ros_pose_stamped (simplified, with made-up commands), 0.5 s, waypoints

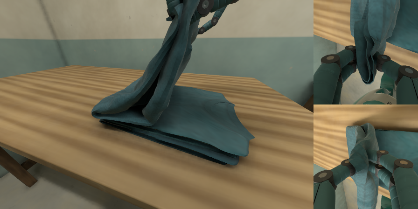R 564 -151 224, 19 46 -87, -29 -82 -50, 3, tips 0 -14 145, 12 7 146, -12 5 147. L 367 -56 228, 20 48 -85, -28 -80 -52, 3, tips 0 15 145, 12 -5 147, -12 -5 147. Base. Head -5 30. Camera 190 -8 187, 86 -8 -50, -9 -100 0
right_pose: {position: {x: 0.5644, y: -0.1509, z: 0.2236}, orientation: {x: -0.951, y: 0.166, z: -0.057, w: 0.253}}
right_gripper: {position: 0.0032}
right_thumb: {thumb_x: 0.0000, thumb_y: -0.0145, thumb_z: 0.1453}
right_index: {index_x: 0.0115, index_y: 0.0066, index_z: 0.1457}
right_middle: {middle_x: -0.0115, middle_y: 0.0051, middle_z: 0.1468}
left_pose: {position: {x: 0.3670, y: -0.0558, z: 0.2280}, orientation: {x: -0.948, y: 0.166, z: -0.060, w: 0.266}}
left_gripper: {position: 0.0027}
left_thumb: {thumb_x: 0.0000, thumb_y: 0.0147, thumb_z: 0.1453}
left_index: {index_x: 0.0115, index_y: -0.0049, index_z: 0.1468}
left_middle: {middle_x: -0.0115, middle_y: -0.0052, middle_z: 0.1467}
base: {forward: 0.0000, left: 0.0000, turn_left: 0.000}
head: {pan: -0.088, tilt: 0.522}

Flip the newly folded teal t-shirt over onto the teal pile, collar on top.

right_pose: {position: {x: 0.5510, y: -0.1789, z: 0.2023}, orientation: {x: -0.947, y: 0.166, z: -0.061, w: 0.270}}
right_gripper: {position: 0.0000}
right_thumb: {thumb_x: 0.0000, thumb_y: 0.0009, thumb_z: 0.1384}
right_index: {index_x: 0.0115, index_y: -0.0036, index_z: 0.1410}
right_middle: {middle_x: -0.0115, middle_y: -0.0075, middle_z: 0.1406}
left_pose: {position: {x: 0.3547, y: -0.0849, z: 0.2061}, orientation: {x: -0.942, y: 0.163, z: -0.068, w: 0.286}}
left_gripper: {position: 0.0000}
left_thumb: {thumb_x: 0.0000, thumb_y: -0.0005, thumb_z: 0.1382}
left_index: {index_x: 0.0115, index_y: 0.0076, index_z: 0.1402}
left_middle: {middle_x: -0.0115, middle_y: 0.0071, middle_z: 0.1405}
base: {forward: 0.0000, left: 0.0001, turn_left: 0.000}
